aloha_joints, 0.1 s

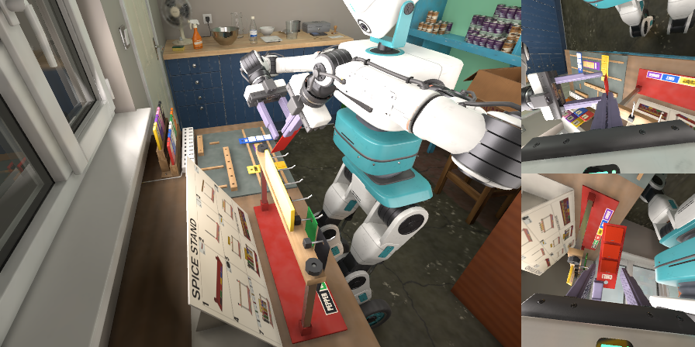R joints 75 46 -64 116 119 -63 -38, 359 11 270, -17 80 -58, -98 -21 0, 58. L joints 115 54 -92 126 116 -60 84, 368 54 295, 13 -58 -81, -15 79 -59, 1. Torso joints 355. Base. Camera 605 701 664, -19 -78 -60, -97 26 -3
[2.009, 0.949, -1.600, 2.203, 2.020, -1.049, 1.459, 0.01, 1.309, 0.802, -1.122, 2.021, 2.076, -1.091, -0.670, 0.46, 0.355, 0.000, 0.000, 0.000]

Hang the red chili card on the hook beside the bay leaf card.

[2.009, 0.959, -1.590, 2.200, 2.034, -1.075, 1.409, 0.03, 1.359, 0.860, -1.132, 2.011, 2.135, -1.143, -0.631, 0.46, 0.356, 0.000, 0.000, 0.000]
